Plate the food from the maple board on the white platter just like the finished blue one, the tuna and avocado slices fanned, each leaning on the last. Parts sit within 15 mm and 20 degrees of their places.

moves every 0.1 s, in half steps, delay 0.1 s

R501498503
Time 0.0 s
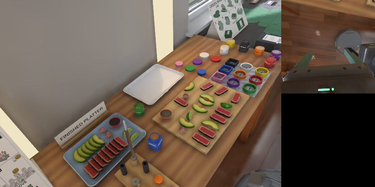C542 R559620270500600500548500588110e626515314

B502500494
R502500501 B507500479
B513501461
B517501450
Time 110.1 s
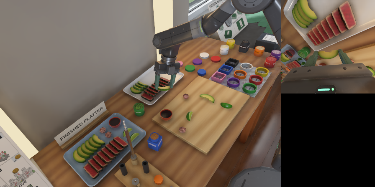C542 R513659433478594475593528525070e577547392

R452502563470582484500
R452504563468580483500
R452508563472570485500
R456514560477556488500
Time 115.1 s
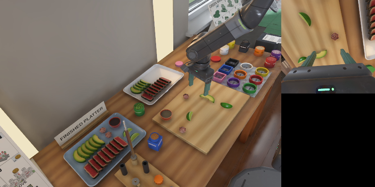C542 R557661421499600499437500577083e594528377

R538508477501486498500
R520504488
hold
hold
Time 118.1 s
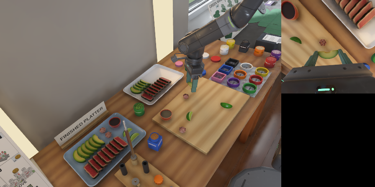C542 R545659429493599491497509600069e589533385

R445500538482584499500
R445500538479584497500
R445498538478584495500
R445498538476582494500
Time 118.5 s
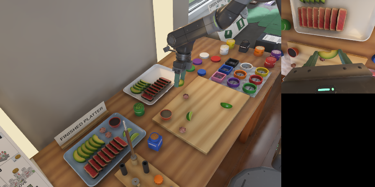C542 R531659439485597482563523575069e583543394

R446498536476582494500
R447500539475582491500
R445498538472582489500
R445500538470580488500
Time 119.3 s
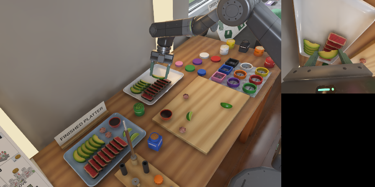C542 R508660455474591469592515465069e574563407

R452514533482544490500
R461514525489524494500
R473510517495512497500
R483508511
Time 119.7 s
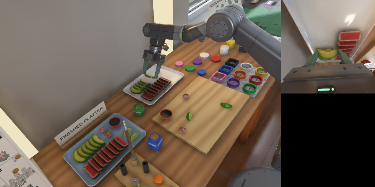C542 R497663463470589465576500435069e569579413

R491502504
R498500499
hold
hold
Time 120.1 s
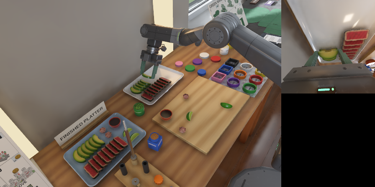C542 R495665464469589465575500434069e568584414

R499512497
R498526495
R498528495
R499520497
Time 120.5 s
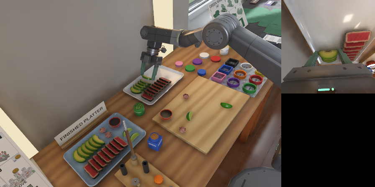C542 R494669464470589465575499434069e567586414

R501512498
R501508498500500500510
R501502498500500500509
hold
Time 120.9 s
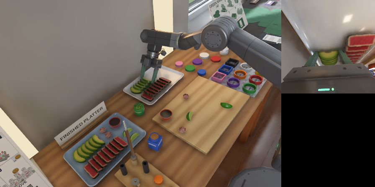C542 R494671464470589465575500434069e567588414

hold
R503496499
R506480501
R510462503
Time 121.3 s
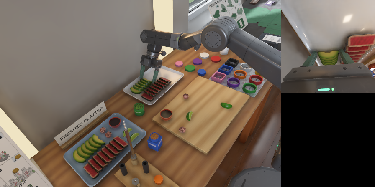C542 R494671464470589465575500434078e567588415

R516448491502498501500
R520446472507496499497
R522460448511490497500
R521478429514486496497
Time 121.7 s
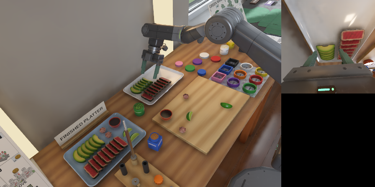C542 R497662462470589467576501435075e569577412

R520492418517484493500
R522496410520480493497
R523498401521478491500
R525498393522476489497
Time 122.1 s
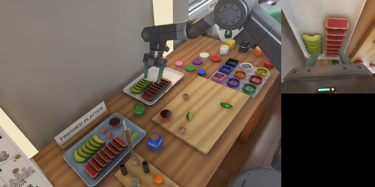C542 R501659445477594475583505445069e570559399

R526498386523474487500
R528498387524474486497
R528500387522474485500
R528504387519474486500
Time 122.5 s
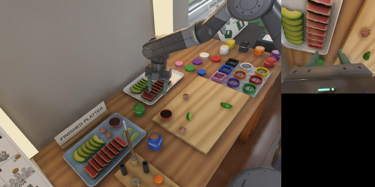C542 R508659418491599490594505465063e571543376

R525508400514478487500
R523510417509484491500
R519510440505492496500
R514506458
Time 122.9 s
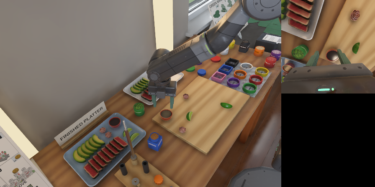C542 R513661398499600500598501479063e572539364

R509504480
R506500494
R503498499500500500500
hold
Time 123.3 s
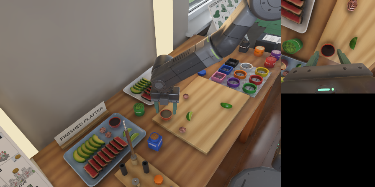C542 R514662394500600500598500480063e572538362

R500502500500500500497
R501516503
R501532503
R502532501
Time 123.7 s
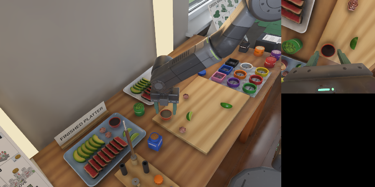C542 R514664394500600500598500480063e571539362

R502520501500500500497
R504508500
R503502499500500500497
hold
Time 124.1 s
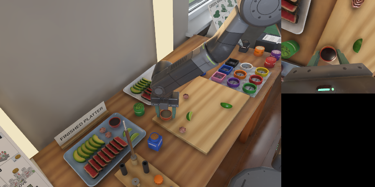C542 R514669394500600500598500480057e568542363

R502498501500500500497
hold
R502494501
R503478499
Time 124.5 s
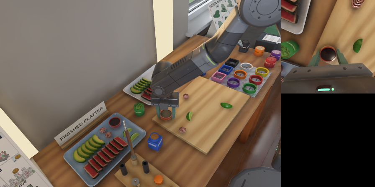C542 R514669394500600500598499480053e568542363

R502460505
R501454535500502500500
R498458570500506500500
R499474598500514500500
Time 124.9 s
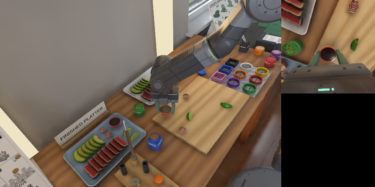C542 R514662397500600500598500479053e571539364

R498490613500520500500
R496498619500522500500
R498498620502522501500
R498498620502524501500
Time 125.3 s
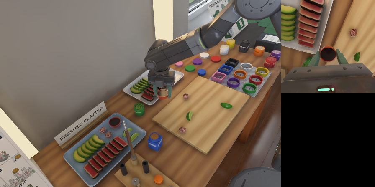C542 R512659424501600499594499465053e571546380

R498498620502524501500
R496500619500524500500
R497498617500522500500
R498500613502522501500
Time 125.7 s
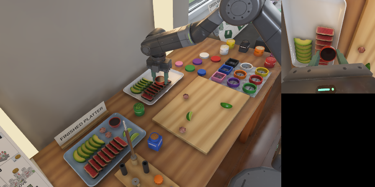C542 R511659447501600499587499450053e569554391

R498502608502522501500
R496508598502518501500
R498514588502514501500
R498516570502508501500
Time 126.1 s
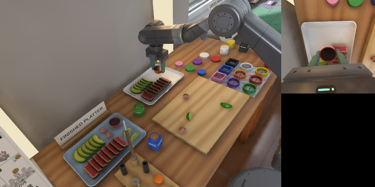C542 R510661473500600500577500436053e567574407

R500516555500504500500
R500512537500502500500
R500508521
R501500507
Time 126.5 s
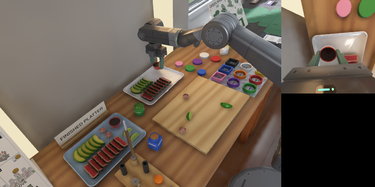C542 R510664484500600499575499434053e566586413

R502498501
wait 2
R501498498
R501500498
R501512498
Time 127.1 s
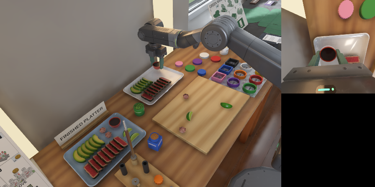C542 R510664484500600500575500434053e566586413

R501526498502500501500
R501528498
R501522498
R501514498
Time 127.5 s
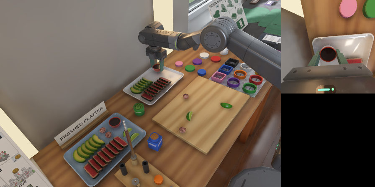C542 R510669484500600500575500434053e565588413

R501508498500500500507
hold
hold
hold
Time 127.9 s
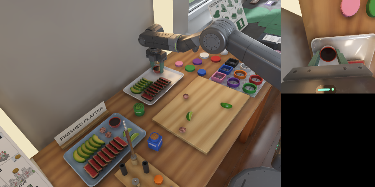C542 R510672484500600500575500434053e565589413

hold
hold
R501494498
R501478498
R503460495
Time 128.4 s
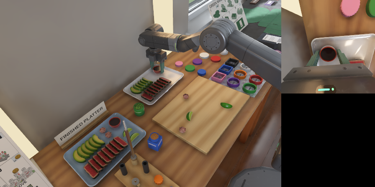C542 R510671484500600500575500434060e565589413

R510450482
R518450467500498500497
R524462452
R528478440500496500500
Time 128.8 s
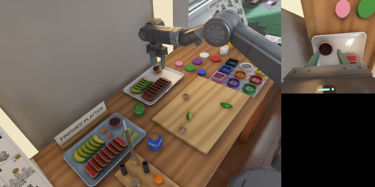C542 R511662481500600500575500434060e567578411

R532492433500494500497
R535496428500494500500
R539498421498494499497
R542496416498492499500
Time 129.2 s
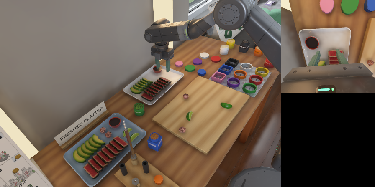C542 R518659467500600501578501437054e572561402

R545498409500490500497
R547498402500490500500
R550500397500492500497
R552504396498492499500
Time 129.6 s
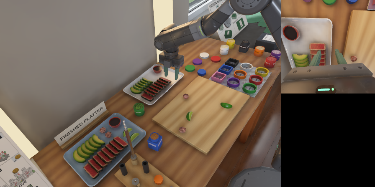C542 R529659445499600501582501443045e579543388

R548508403498492499497
R541512417498494499500
R531512439500496500497
R520508459
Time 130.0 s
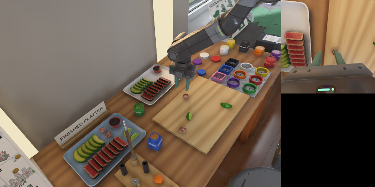C542 R538661427500600500585500447042e583536381

R512502479
hold
hold
hold
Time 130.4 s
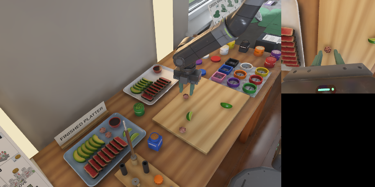C542 R540662422499600500585501448039e584534378

R500518500498500499497
R498534499498500499496
R497534501
R500520500502500501497
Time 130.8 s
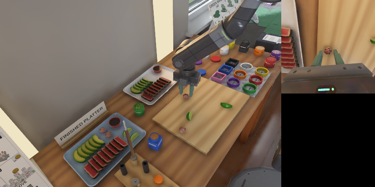C542 R540667422500600499585500448035e580537380

R503508499
R501502498500500500497
hold
R503498499500500500497
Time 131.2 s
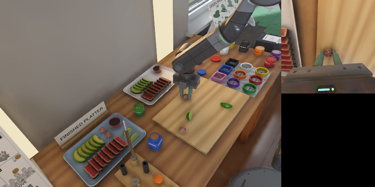C542 R540669422500600500585500448029e580538380

R503498499
R503496499
R500480500500500500497
R498462504
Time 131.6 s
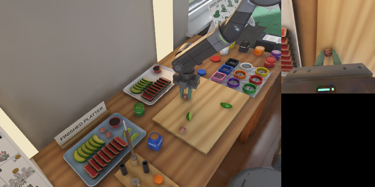C542 R540669422500600500585500448026e580538380

R481454526
R462458552
R445474575500498500497
R438488584500496500496
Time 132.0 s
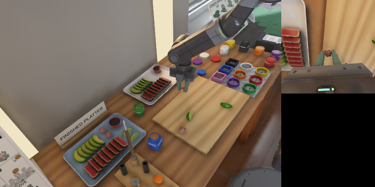C542 R535660428500600500585500448024e582537381

R437496586500496500508
R439498583
R443502578502498501508
R445506575502496501500
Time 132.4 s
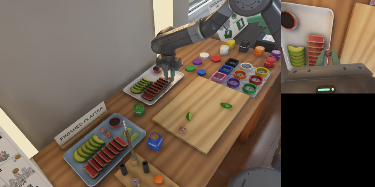C542 R521659446501600499587499450022e574549391

R451510569
R454514564
R460516551501498503500
R471516541
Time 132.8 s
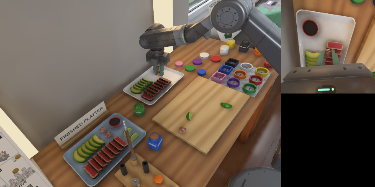C542 R509662463501600500587499452022e566568401

R480510528
R488508518
R493504508
R499500502
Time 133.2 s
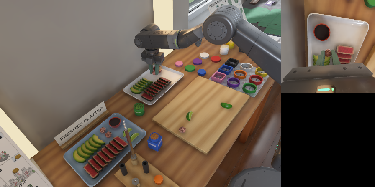C542 R505665469500600500588500452022e564576404

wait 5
R501498498
hold
hold
R501514498
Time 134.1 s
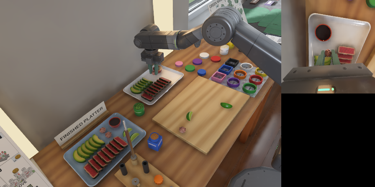C542 R504665469500600500588500452022e564576404

R501528498
R501530498
R501522498
R503514499
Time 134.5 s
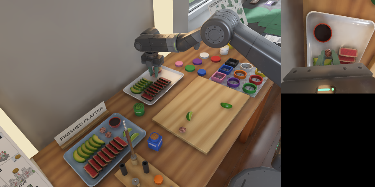C542 R504669469500600500588500452022e563578405

R503506499500500500511
hold
hold
hold
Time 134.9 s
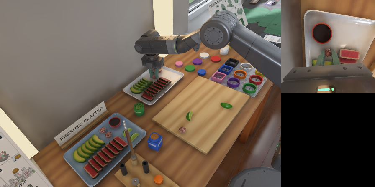C542 R504672469500600500588500452022e562579405

hold
hold
R501496498
R501478498
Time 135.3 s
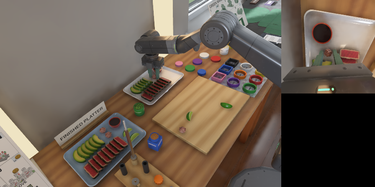C542 R504672469500600500588500452033e562579405

R503458495500498500500
R508444473500488500500
R515446444500474500504
R521462420500452500500
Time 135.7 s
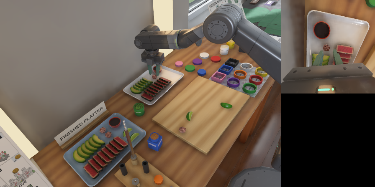C542 R505663465500600500591500458033e564573403

R523482408500432500500
R524494402500420500500
R524496402500414500500
R526498403500410500500
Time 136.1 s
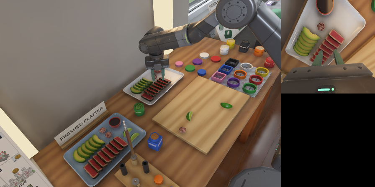C542 R510659445500600500600500509037e568556391

R526498403501410498500
R527498401501410498500
R524498402498410499500
R524498402498410499500
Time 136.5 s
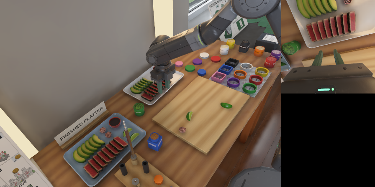C542 R515659424500600501572499570037e572544379

R526500403500410500500
R526500403500410500500
R526498403498412499500
R526500403498412499500
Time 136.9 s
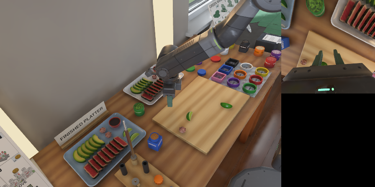C542 R521659403500600501512499599037e576536368

R527504401500414500500
R526508403500428500500
R524510410498448499500
R519510433498472499500
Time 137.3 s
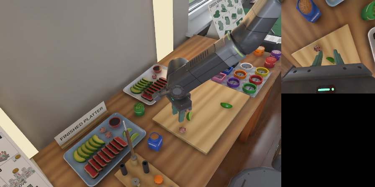C542 R527661379500600500452500588037e580531354

R513508455500490500500
R508504477499498502500
hold
hold
